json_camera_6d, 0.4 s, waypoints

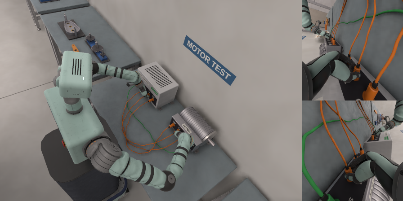R 199 251 1295, 37 42 83, -58 -60 55, 11, tips 13 25 104, 19 48 106, 3 48 105. L -36 -40 1485, 29 26 92, -47 -80 38, 10, tips 14 -26 104, 18 -50 106, 2 -48 106. Base. Camera 1208, 12 -61 -78
{"right": {"position": [0.199, 0.251, 1.295], "rotation": [-0.727, 0.686, -0.021, -0.579, -0.597, 0.555], "gripper": 0.011, "thumb": [0.013, 0.025, 0.104], "index": [0.019, 0.048, 0.106], "middle": [0.003, 0.048, 0.105]}, "left": {"position": [-0.036, -0.040, 1.485], "rotation": [-0.834, 0.541, 0.110, -0.469, -0.799, 0.376], "gripper": 0.010, "thumb": [0.014, -0.026, 0.104], "index": [0.018, -0.050, 0.106], "middle": [0.002, -0.048, 0.106]}, "base": [0.000, 0.000, 0.000]}

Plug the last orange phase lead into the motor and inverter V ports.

{"right": {"position": [0.198, 0.251, 1.295], "rotation": [-0.728, 0.685, -0.023, -0.579, -0.597, 0.555], "gripper": 0.015, "thumb": [0.013, 0.022, 0.105], "index": [0.018, 0.050, 0.106], "middle": [0.002, 0.051, 0.105]}, "left": {"position": [-0.036, -0.040, 1.484], "rotation": [-0.836, 0.539, 0.106, -0.468, -0.800, 0.375], "gripper": 0.014, "thumb": [0.014, -0.024, 0.104], "index": [0.018, -0.053, 0.106], "middle": [0.000, -0.050, 0.106]}, "base": [0.000, 0.000, 0.000]}
